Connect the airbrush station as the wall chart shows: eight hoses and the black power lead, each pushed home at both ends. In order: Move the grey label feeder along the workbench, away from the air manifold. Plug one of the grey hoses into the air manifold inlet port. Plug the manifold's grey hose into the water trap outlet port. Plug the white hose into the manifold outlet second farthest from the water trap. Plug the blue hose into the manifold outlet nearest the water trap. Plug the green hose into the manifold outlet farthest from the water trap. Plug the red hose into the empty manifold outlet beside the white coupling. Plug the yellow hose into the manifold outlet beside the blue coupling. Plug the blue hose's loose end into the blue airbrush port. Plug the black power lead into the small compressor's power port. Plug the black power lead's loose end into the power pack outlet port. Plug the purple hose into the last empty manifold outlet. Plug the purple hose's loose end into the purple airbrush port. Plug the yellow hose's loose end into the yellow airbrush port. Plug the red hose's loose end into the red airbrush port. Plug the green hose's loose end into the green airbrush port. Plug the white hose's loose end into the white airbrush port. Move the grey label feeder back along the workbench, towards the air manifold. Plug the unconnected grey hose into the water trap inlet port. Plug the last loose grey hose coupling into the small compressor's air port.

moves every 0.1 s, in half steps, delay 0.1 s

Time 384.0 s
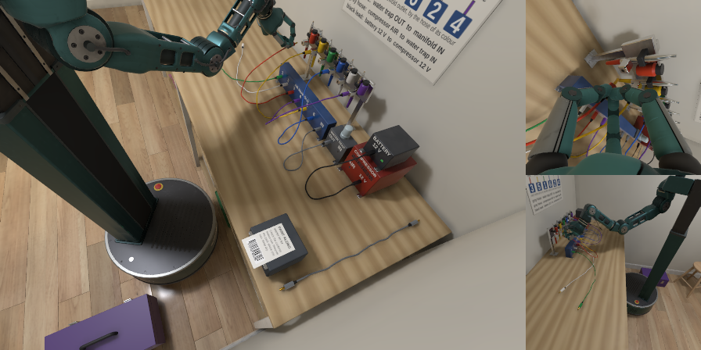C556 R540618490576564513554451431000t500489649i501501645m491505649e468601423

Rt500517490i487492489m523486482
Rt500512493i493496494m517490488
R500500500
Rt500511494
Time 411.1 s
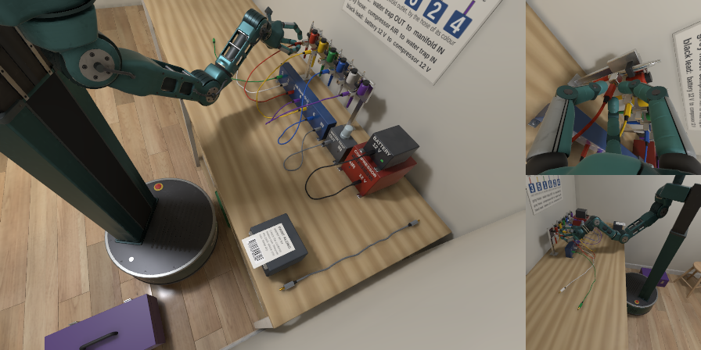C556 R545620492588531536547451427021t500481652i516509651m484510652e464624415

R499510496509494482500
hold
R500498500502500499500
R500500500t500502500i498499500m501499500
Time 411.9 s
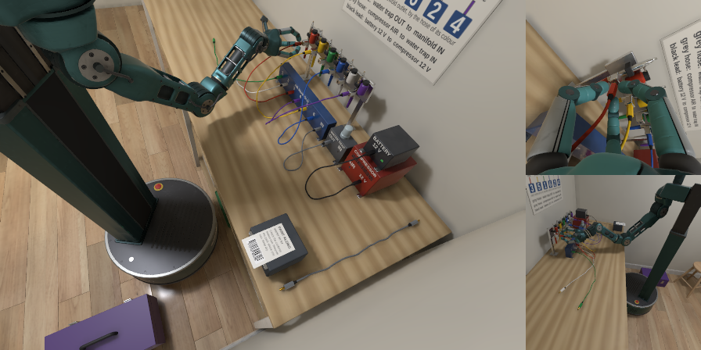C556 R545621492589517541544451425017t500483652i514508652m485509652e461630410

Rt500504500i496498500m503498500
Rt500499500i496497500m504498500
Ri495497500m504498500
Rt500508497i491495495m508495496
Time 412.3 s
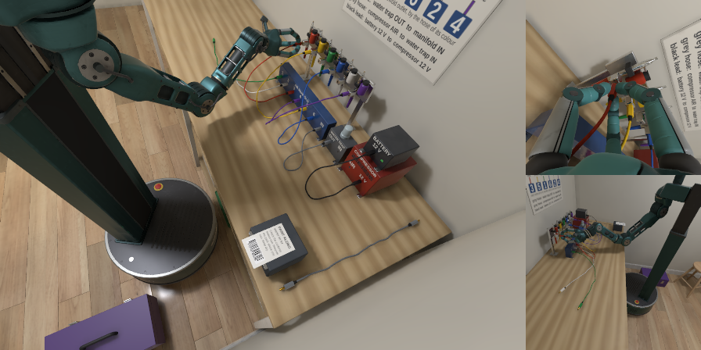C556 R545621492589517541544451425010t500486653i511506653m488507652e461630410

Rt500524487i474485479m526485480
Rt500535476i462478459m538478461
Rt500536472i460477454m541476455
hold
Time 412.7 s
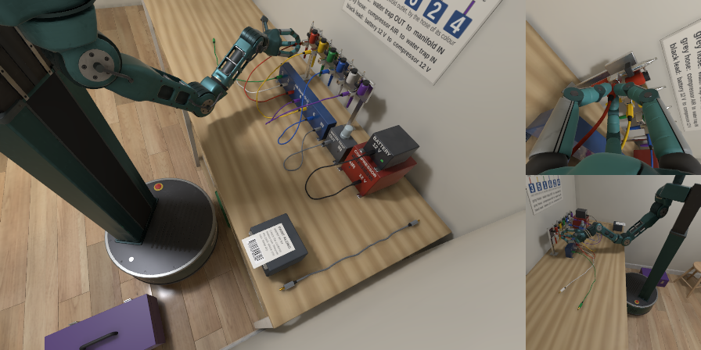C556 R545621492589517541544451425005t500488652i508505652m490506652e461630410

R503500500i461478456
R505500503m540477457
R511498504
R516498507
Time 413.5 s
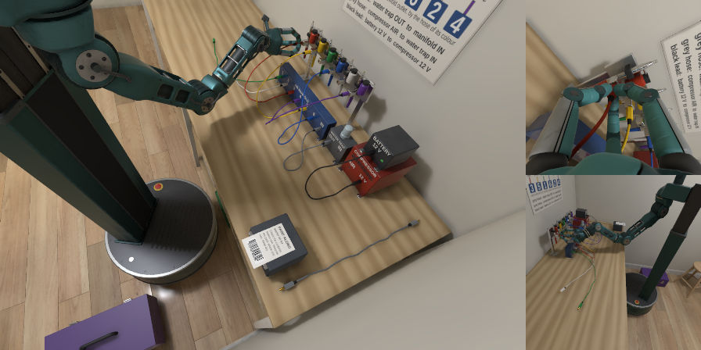C556 R546621493589517541544451425004t500489651i507504651m490506651e462629411

R521498506
hold
hold
R508500504t500519489i477486482m524486483
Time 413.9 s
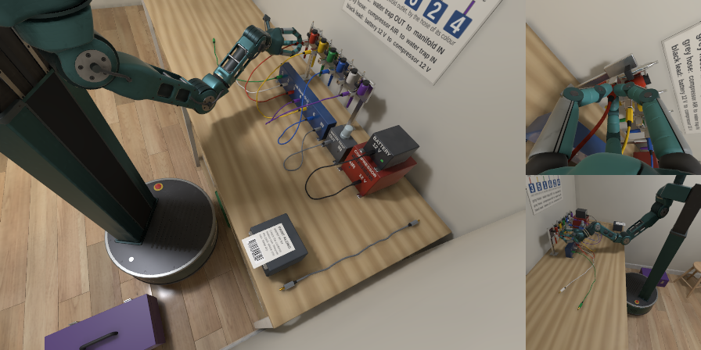C556 R547621493589518542545451425004t500489651i507504651m490506651e463628411

R499500498t500499500i499500500m501500500
R496500498i501500500m499500500
R495500497t500499500
R491498495t500499499i501500499m499500499
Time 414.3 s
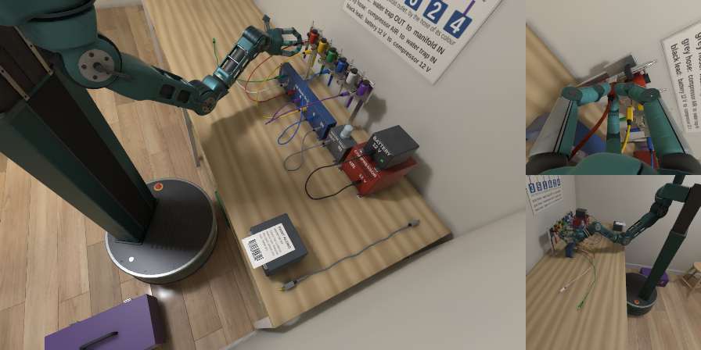C556 R546621493589517541544451425009t500486652i509505652m488507652e462629410

R485496494t500499499i501501499m499501499
R471490490t500492500i509505500m492504500
R458480483t500490501i510506501m491505501
R448460478t500494501m493504501
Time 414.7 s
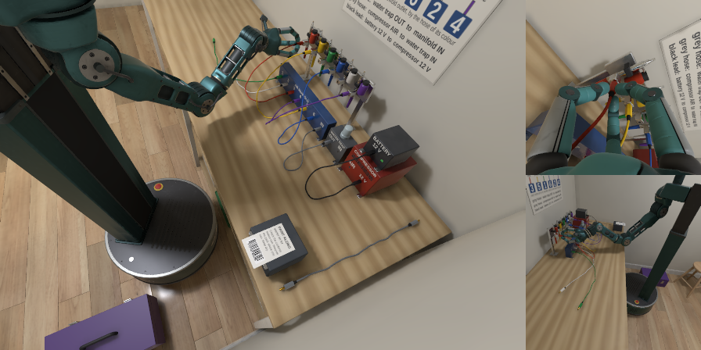C556 R543620491589517541544451425015t500483651i512507651m486508651e460631410

R441446478498498501500m498501501
R426460498491486505500
R414486521481474508500
R406516540475466510500
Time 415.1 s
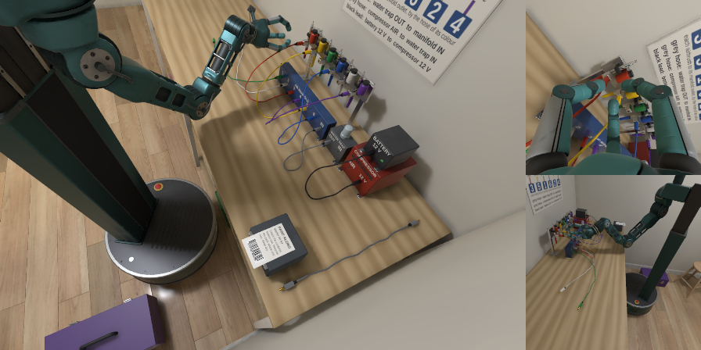C556 R530612488587519545548450428030t500477652i520511652m480512652e456633409

R407540547473460511500
R408554552475456513500
R410556550476456512500
R408554549477456513500
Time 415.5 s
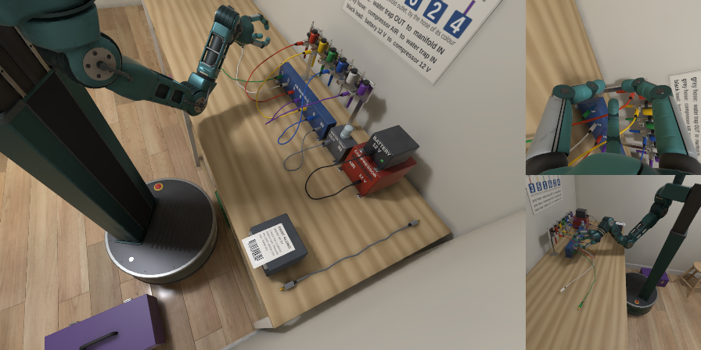C556 R510619498571535562568443454030t500477652i520512652m480511652e454632413

R408554549479454512500
R410554550482452512500
R410556550483452514500
R412556551484454515500
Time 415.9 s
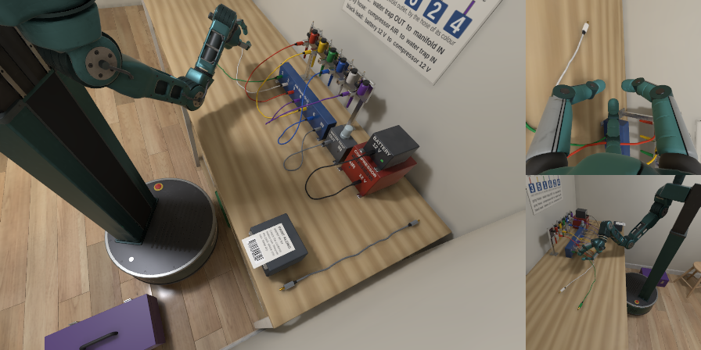C556 R490631508544550574583445488030t500477652i520512652m480511652e452630417

R414556549485454517500
R419552543489458514500
R427552534491464515500
R444552523494472512500
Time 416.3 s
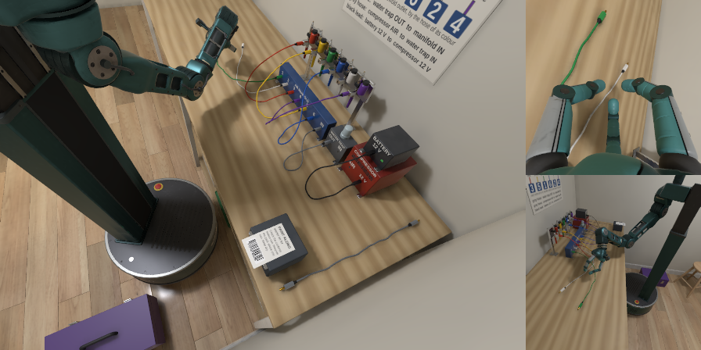C556 R471643519514561578587454521029t500477652i520512652m480511652e451625423

R460550514498480510500
R475546507499488506500
R488538502
R497522500498498501500
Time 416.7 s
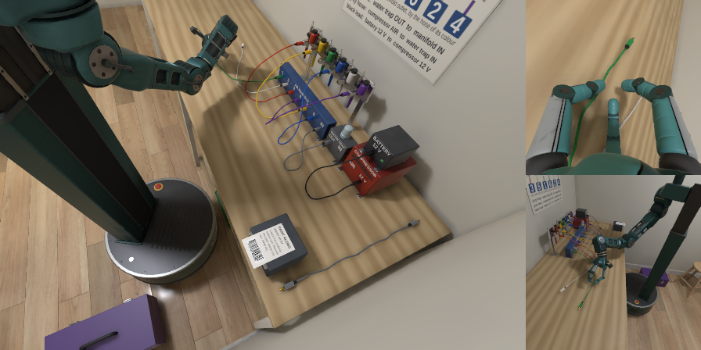C556 R461654522497564577585461535029t500477652i520512652m480511652e450623426

hold
hold
hold
R500506500
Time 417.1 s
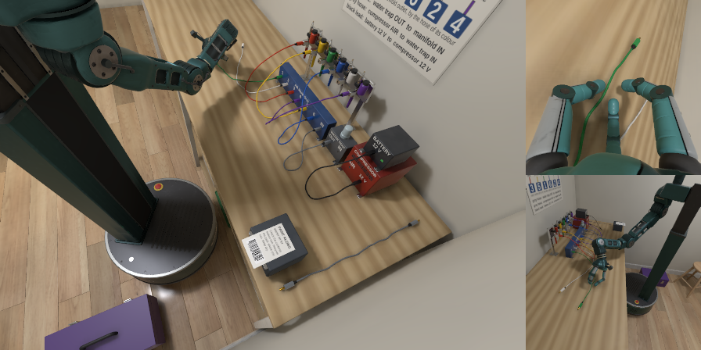C556 R461657522496564576585462537029t500477652i520512652m480511652e450623426

R500512500
R500514500
R499508498
R496504485500504500500
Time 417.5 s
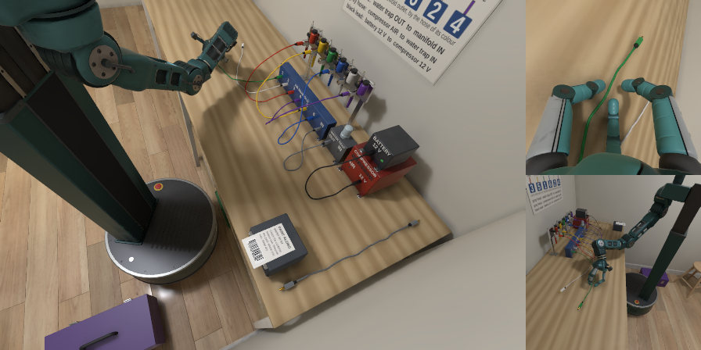C556 R461659522496564577585462536029t500477652i520512652m480511652e450623425

R492504471500508500500
R488502453500512500500t500498501
R485502443500514500500
R484502439500514500500
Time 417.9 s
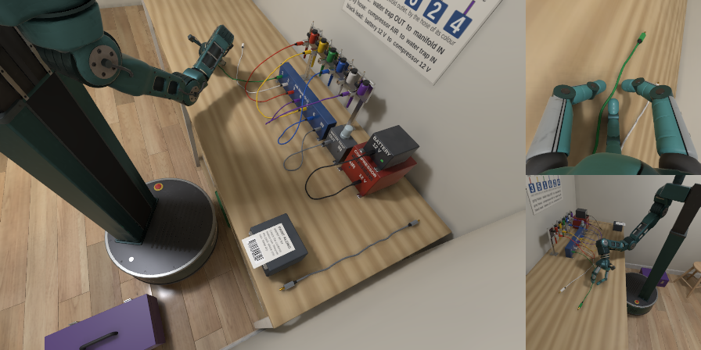C556 R459659515501564577587462531028t500478652i520512652m480511652e447629420

R482504437499516498500t500497501
R484504436499516498500
R484504436498516501500
R481504436498516501500
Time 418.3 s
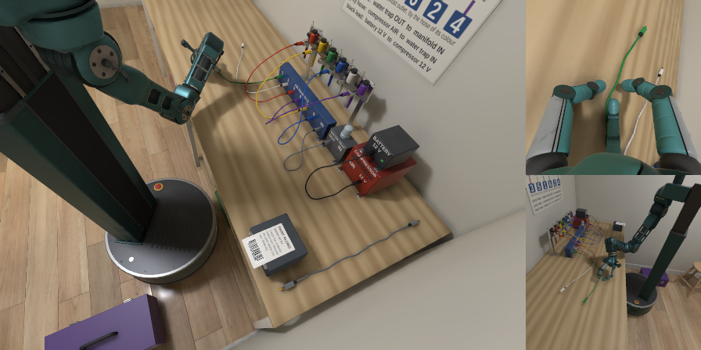C556 R456659503510564576590461521029t500478652i520512652m480511652e441640409

R481504436500516500500t500496501
R481504436500516500500
R482504437498516501500
R484504439497514500500
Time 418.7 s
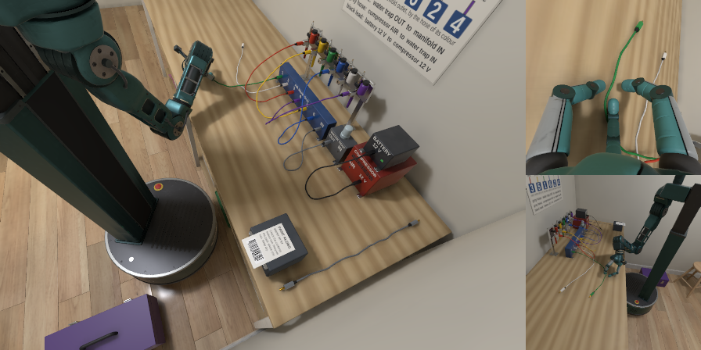C556 R453659489518564575592462510029t500477652i520512652m480511652e435647397

R485504440497514500500
R487504449500512500500t500496502
R488504460500510500500
R495500481
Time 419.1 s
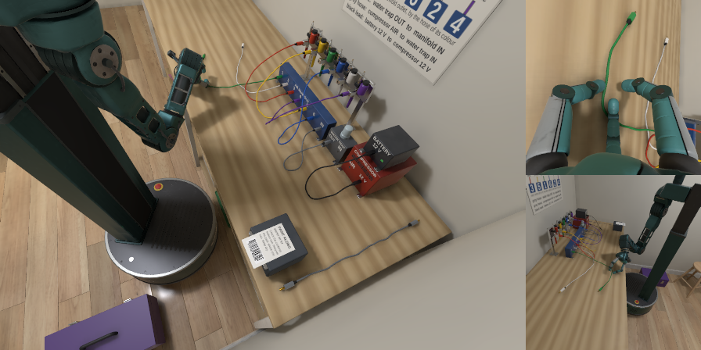C556 R450659478525563573592462502029t500477652i520512652m480511652e430651387

R499496498497502500500m499500500
R502486509
R501476514
R499468524500498500500t500502499
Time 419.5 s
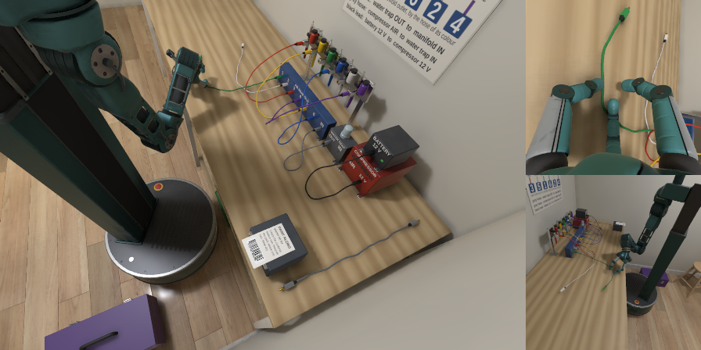C556 R450657478526564572592462500032t500474654i520512652m480512652e430652386

R498468538500494500500t500503499
R496474558500492500500t500503499
R495482573500492500500
R495492579500492500500
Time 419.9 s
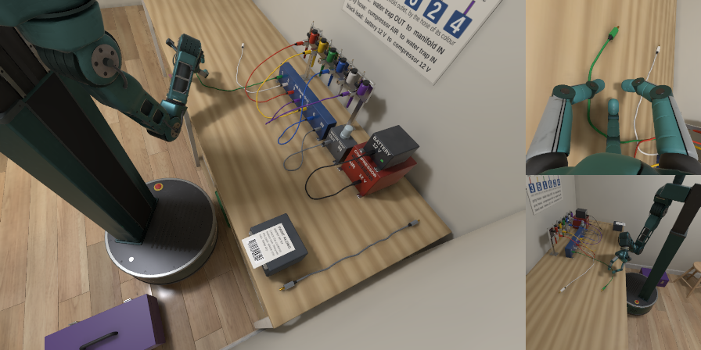C556 R449651487524564573592462504030t500476653i520512652m480512652e433648396

R494502578500492500500
R495508566500494500500
R494508556500494500500
R497510544501494502500
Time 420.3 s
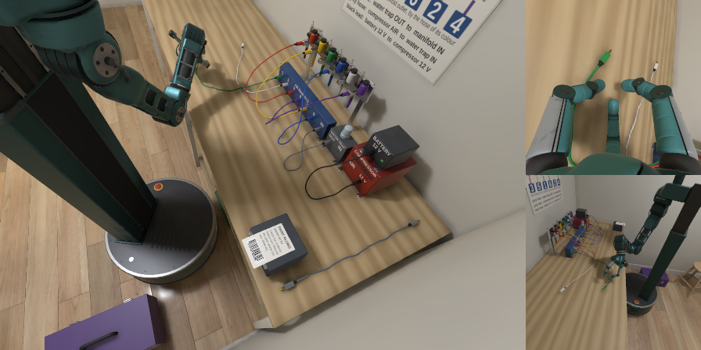C556 R448651503520565574592462509030t500477653i520512652m480512652e435642407

R498508533503494500500
R498506517
hold
R500500500
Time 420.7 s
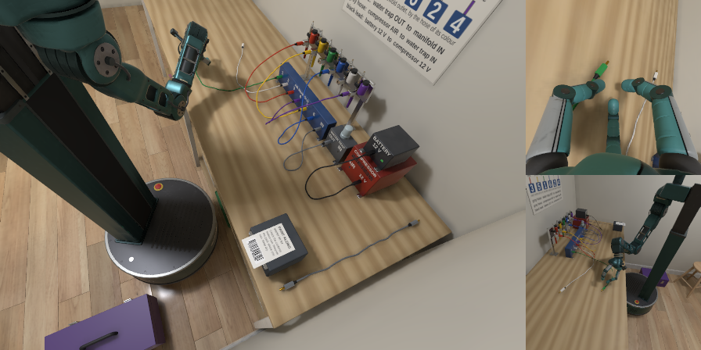C556 R447653509518564575592462511030t500477653i520512652m480512652e436640412

hold
R499500498
R487500500500498500500
R473500501500494500500
R466500502500494500500
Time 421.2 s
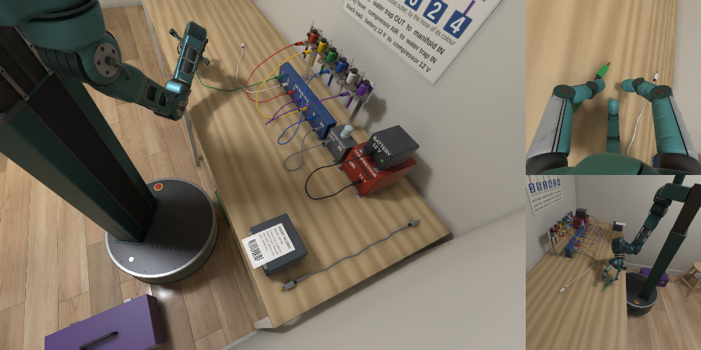C556 R445653509517564575591462512030t500477653i520512652m480512652e435640411

R467500501500494500500
R480500501
hold
hold
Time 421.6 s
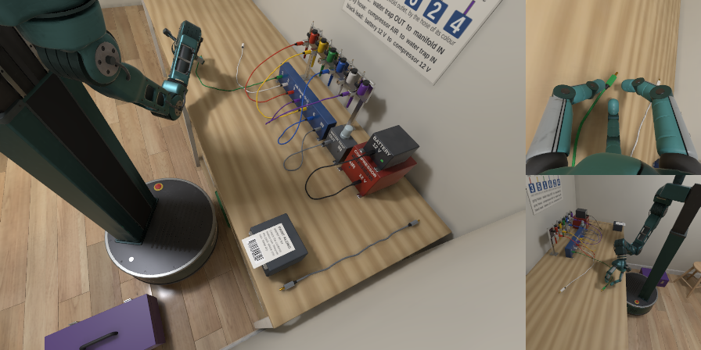C556 R440653509514564576591461515030t500477653i520512652m480512652e433640412

hold
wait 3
R507512515t500502499m501499499
R514522530t500508497i492495497m509495496
R516526536498498501500t500502500i499499500m502499500
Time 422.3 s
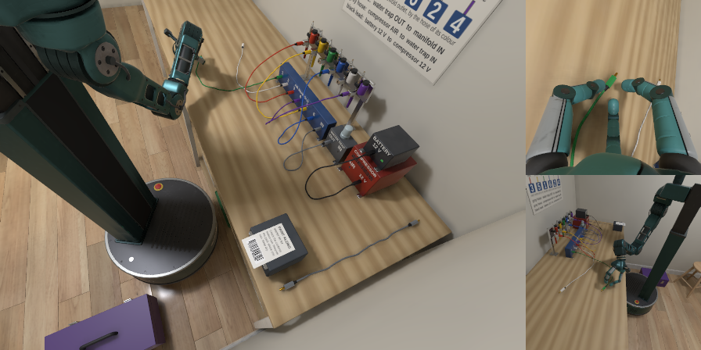C556 R441655511514564576591462515029t500478652i520511652m481511652e433640412

R511524530t500505499i494496498m506497498
R506516521t500512495i485491492m514492493
R502510512t500501500i499499500m501499500
R501508504t500505498i494497497m506496497
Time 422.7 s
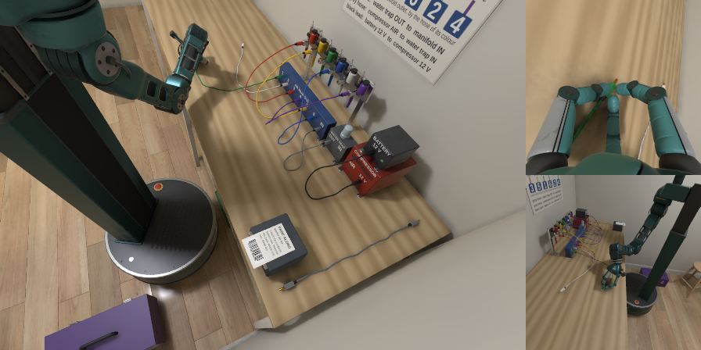C556 R443659517513565575591462517005t500488649i508505647m491505648e435637416

R498510501
R500508500t500501500i499500500m501499500
Ri502501502
Rt500503499i499499500m504497498
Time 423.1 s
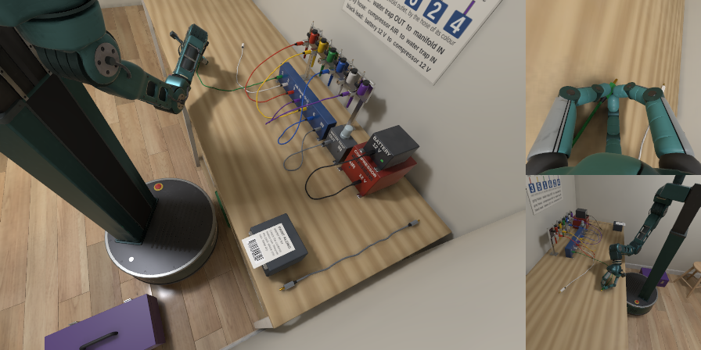C556 R443659517513564576591462516006t500487650i508505647m490506648e435637416

Rt500515492i484491489m518490488
Rt500527482i471483474m531482473
Rt500530478i471483470m536480464
Rt500529478i475485473
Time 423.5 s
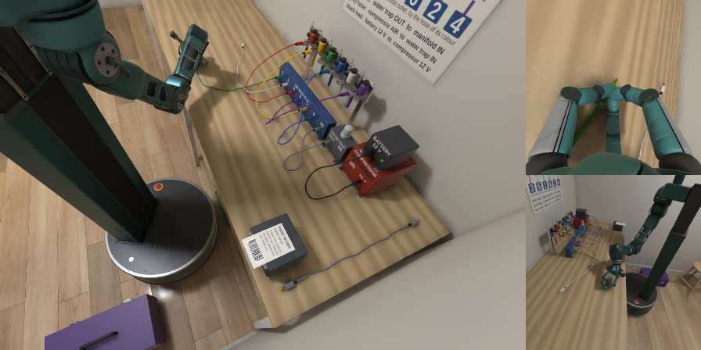C556 R443659517513564576591462516000t500489649i501500644m490506649e435637416

hold
hold
hold
R502488496
R507468489
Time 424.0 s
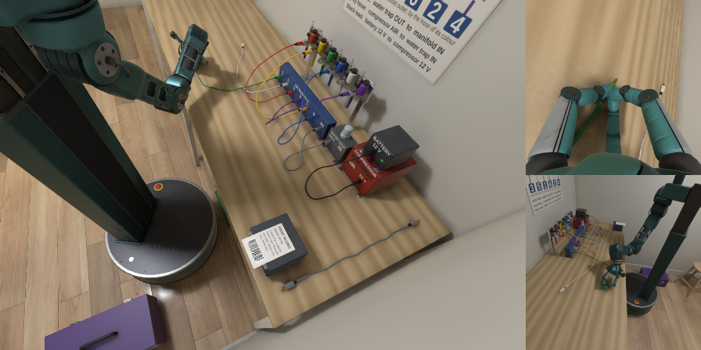C556 R443659517513564576591462516000t500489649i500500644m491505649e435637416

R518444475502504499500
R530434458503508500500
R543434439506514501500
R552440427508518501500
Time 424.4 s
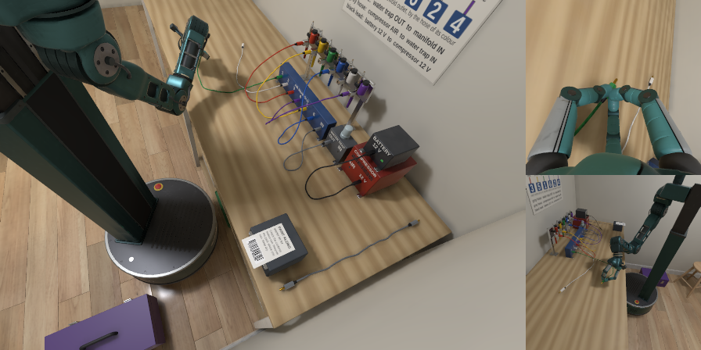C556 R448648511516563576592462513000t500489649i500500644m491505649e437637415

R555448419513522500500
R558454416516526497500
R560458415519528495500
R563458415522530495500
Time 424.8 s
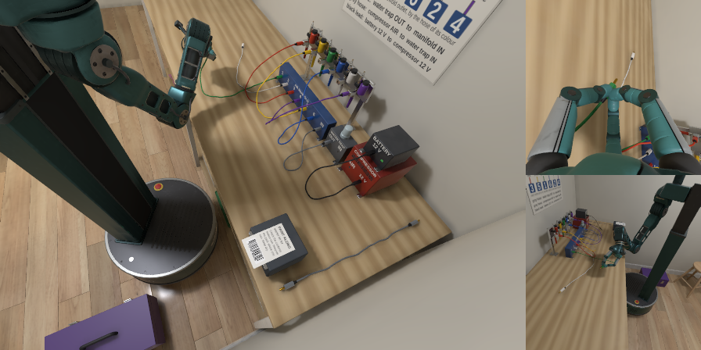C556 R460637494529556578592461494000t500489649i500500644m491505649e439642406

R565460419523532494500
R566462420524532491500
R568462422521532491500
R570462425518534490500
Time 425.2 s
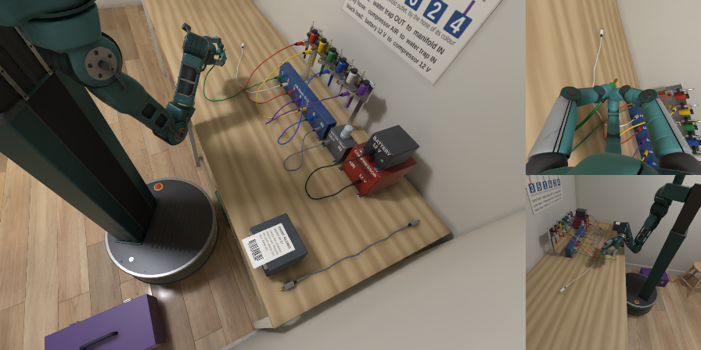C556 R474628476549541577586460467000t500489649i500500644m491505649e438648393

R574462429516534492500
R577462430512534493500
R581462434507532496500
R584464439503532500500
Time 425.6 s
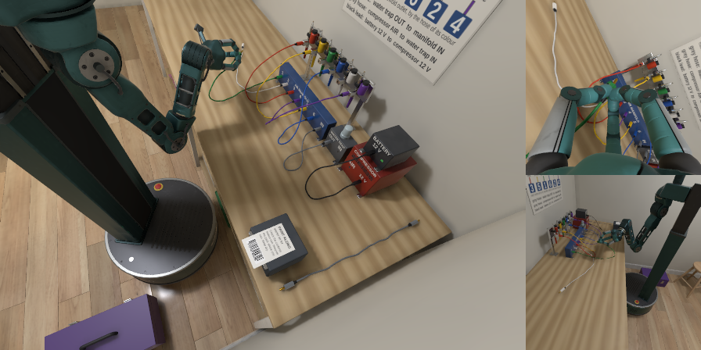C556 R490620461568530567573460444000t500489649i500500644m491505649e439650386

R592468448497530505500
R598474459493530511500
R605482474490528516500
R608490490489524522500
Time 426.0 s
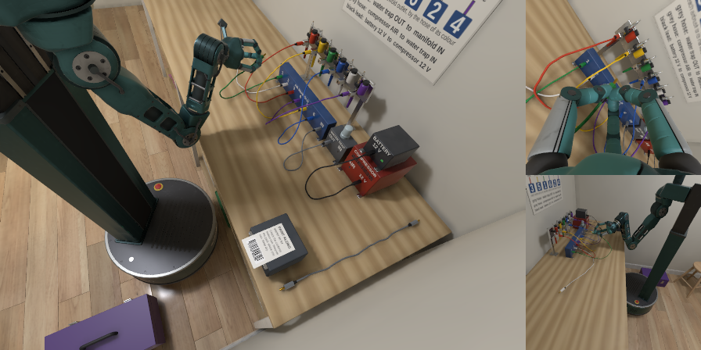C556 R510614451579536550561462431000t500489649i500500644m491505649e450646389

R608498510487522526500
R607508524486518527500
R603512532486512527500
R599514536489506524500
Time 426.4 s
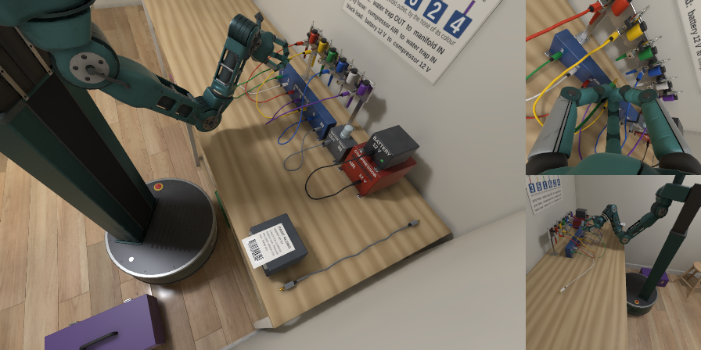C556 R533615453577554534557466425000t500489649i500500644m491505649e467634397

R586512533492504519500
R571510527494502512500
R553508524498498507500
R538506518500498503500
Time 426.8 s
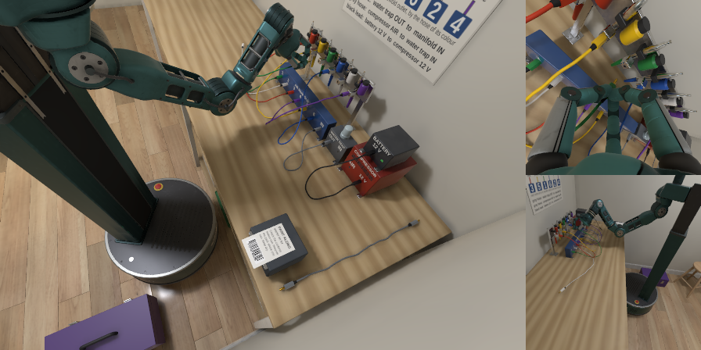C556 R550617459570566529559470426000t500489649i500500644m491505649e479620402

R522504511
hold
hold
hold
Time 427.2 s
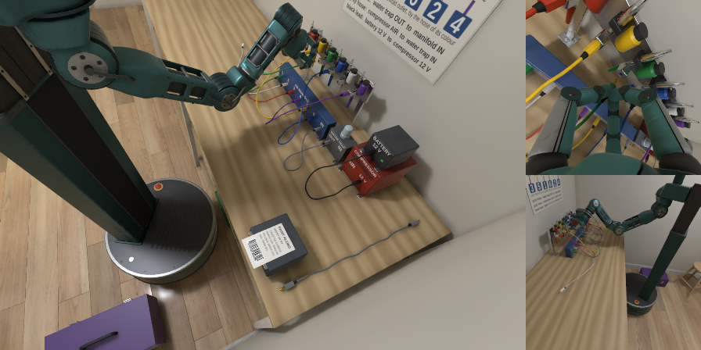C556 R554618461569566529560470426000t500489649i500500644m491505649e482616403

hold
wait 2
R509500505498502501500
R519498508498502504500
R519498508
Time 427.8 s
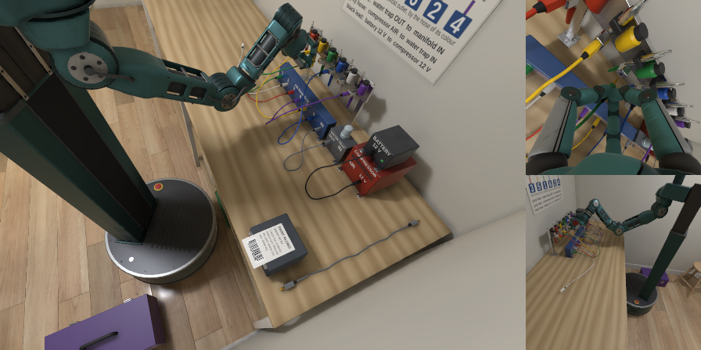C556 R555618461569566529560470426000t500489649i500500644m491505649e482616404

R514500504498500501500
R509500505
R508498504
R507498505
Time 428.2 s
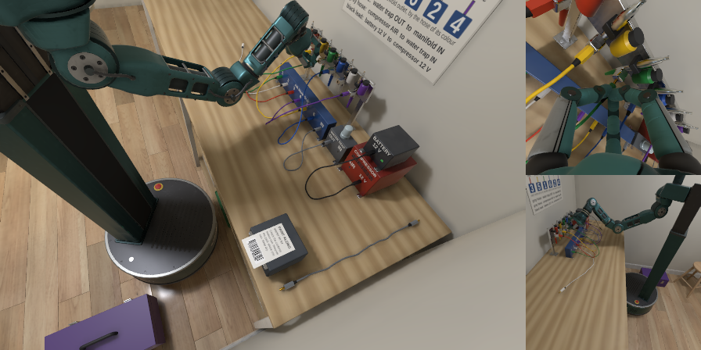C556 R558618462568568528560470426000t500489649i500500644m491505649e484612405

R508498504
hold
hold
hold
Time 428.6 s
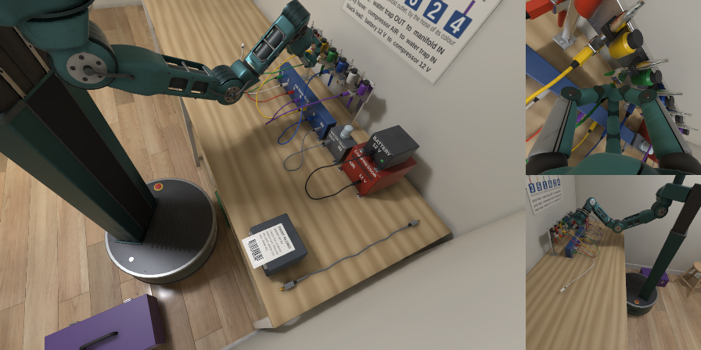C556 R559618463568568528560470426000t500489649i500500644m491505648e484611405

R508498504
R509498505
R509498505
R508500504i476486474m535480465
R504500502t500521486i484491485m527484477
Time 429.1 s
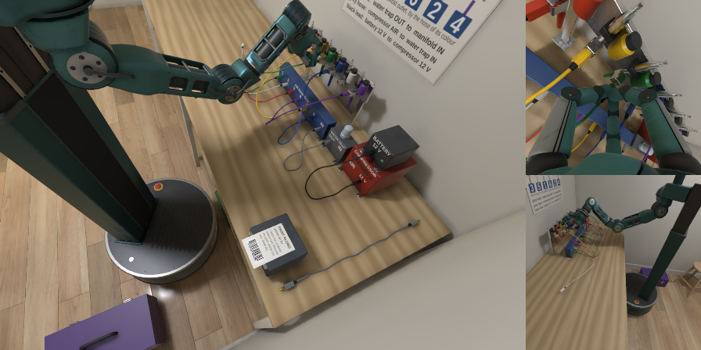C556 R560618463568568528560470426000t500489649i500500644m491505648e485610405

R504500502503500497500t500505498i501501501m509495495
R500502500508500488500t500492503i515509508m494504503
R499504498512498477500t500490504i517510508m491505504
R495506497514498473500
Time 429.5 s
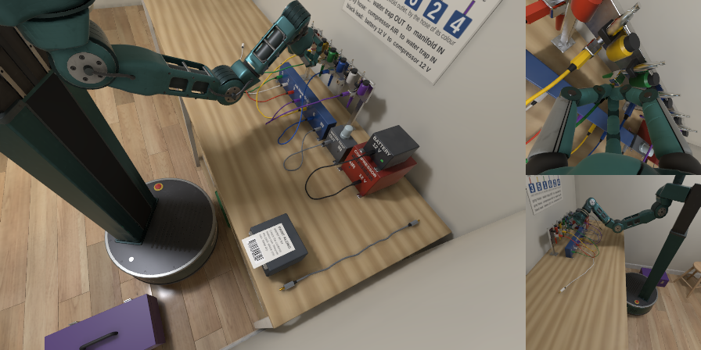C556 R560618463570565529559470425001t500488649i504502646m491505649e484612404

R495506497516498472500t500496501m495503502
R495508497517498473500i502501501
R496510498517496473500
R497510500516496472500
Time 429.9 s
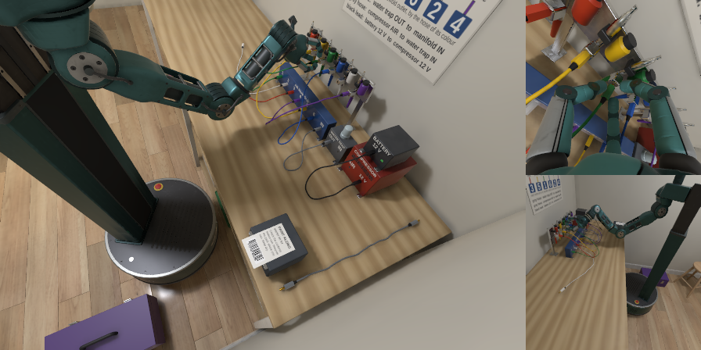C556 R559619463580547537554468423024t500480652i517510652m483510652e477624400

R494512499516498472500
R494514499516498472500
R494514499515498475500
R497510500510498484500
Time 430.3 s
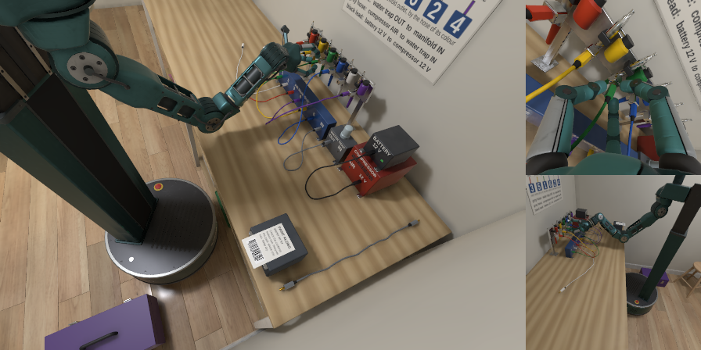C556 R558620463587526543549466420024t500480652i517510653m482510652e469634395

R499504498504500492500
R500500500
R500500500500500500500t500502500i497498500m502499500
Rt500504500i495497500m504498500
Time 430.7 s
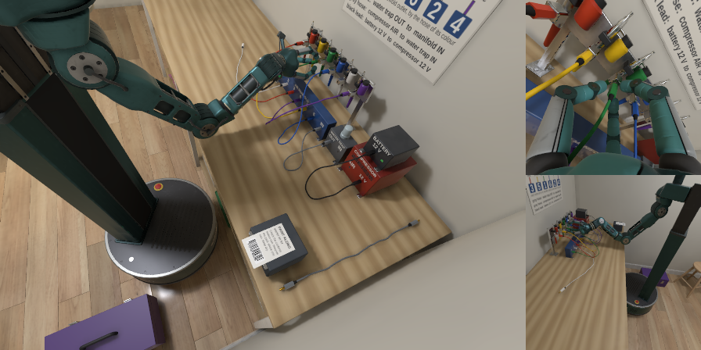C556 R558621463588517544547466419024t500480652i517510653m482510652e466637393

Rt500504500m504497500
Rt500504500i495497500m504497500
Rt500504500i495497500m505497500
Rt500504501i495497500m505497500
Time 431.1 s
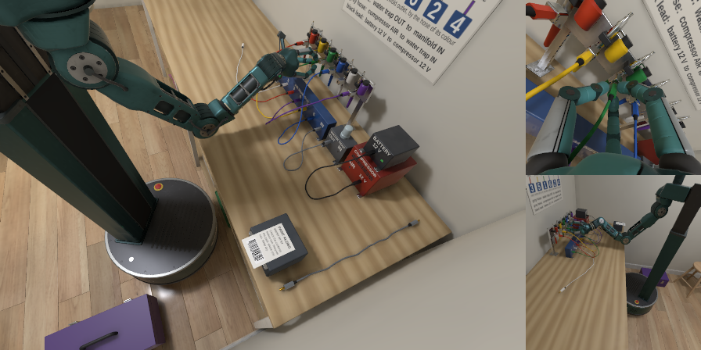C556 R558621463588517544547466419014t500484652i513507653m486508653e466637393

Rt500502500i499499499m501500499
Rt500514492i481489487m519489487
Rt500527481i466480469m534480470
Rt500535471i458476453m542476454
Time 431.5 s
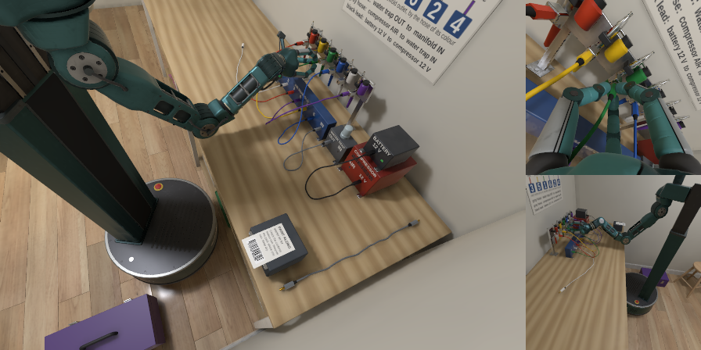C556 R558621463588517544547466419008t500487652i510506652m489507652e466637393

Rt500534473i459476455m541476456
R501500502t500533474
R505500503i460477456
R509500505
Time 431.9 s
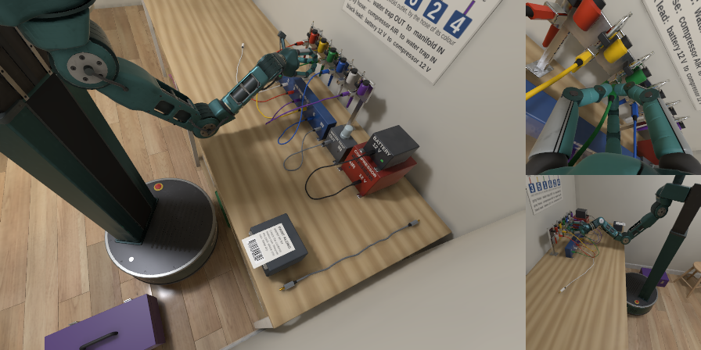C556 R559621463588517544547466419005t500489651i508505651m490506651e466636393

R516500507
R520500509
R522500511
R524500511
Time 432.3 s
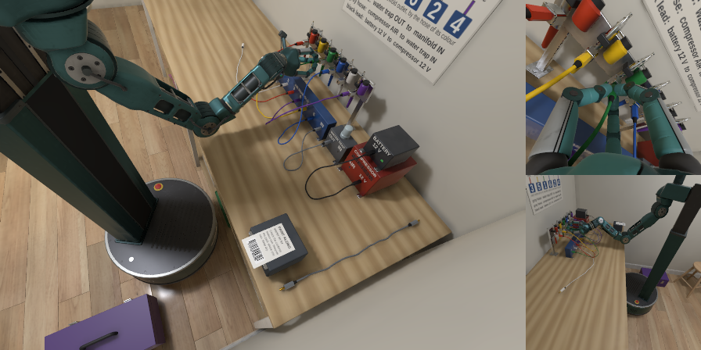C556 R559621463588517544547466419005t500489650i508505651m490506651e467635393

R526500513
R526500513
R526500513
hold
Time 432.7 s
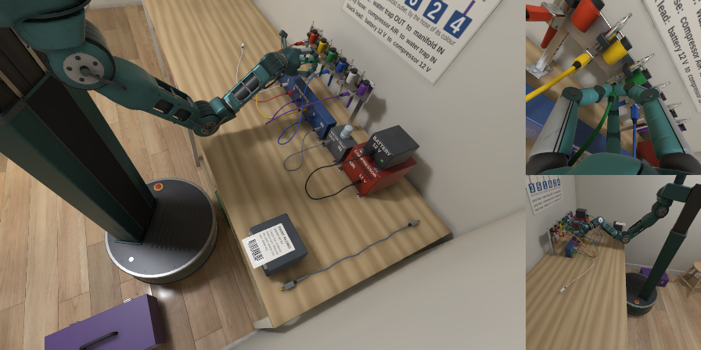C556 R560621464588518544548466419004t500489650i508505650m490506650e468635394

hold
R527500511502498499500
R530502512502494499500
R529502513502498496500
R522502511502502493500
